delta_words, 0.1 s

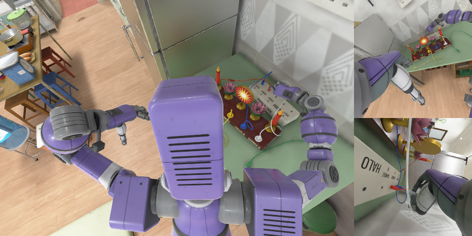R 425 778 609, 21 39 89, -97 -5 25, 1, tips 17 35 106, 19 57 109, 7 45 63, -10 43 55. L -228 495 260, 0 100 0, -64 0 -77, 96, tips 15 12 123, 21 -106 124, 4 -106 125, -13 -107 122. Base. Camera 924, -14 85 50, 99 17 0

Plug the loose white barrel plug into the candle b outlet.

R right 10 down 26 near 3 tipaway 1 cw 1 tipright 2 close 1t502509496i502490494m500500499r500499501 L right 0
